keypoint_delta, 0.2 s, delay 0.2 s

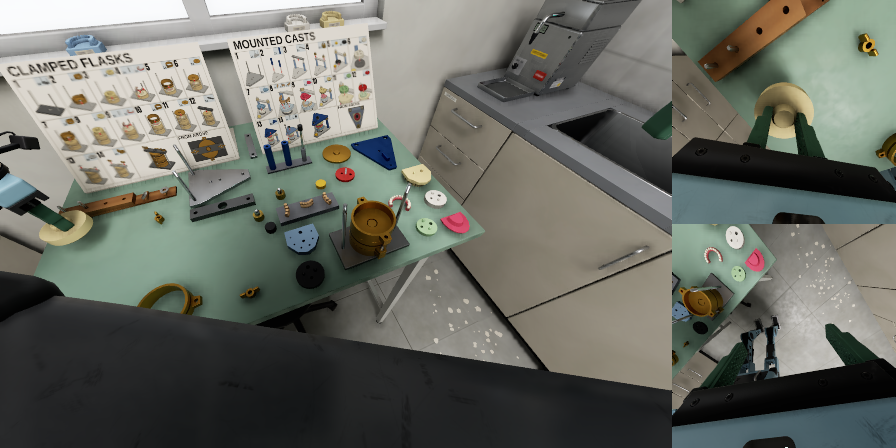R 347 104 178, 0 100 0, 99 0 -14, 110. L -583 376 280, -1 100 0, 92 1 -38, 32. Base. Head 8 54. Camera 1338, 0 81 59, 100 0 0

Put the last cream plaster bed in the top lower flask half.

R500500500 L595473502495499503510500496 B500500500 E499500
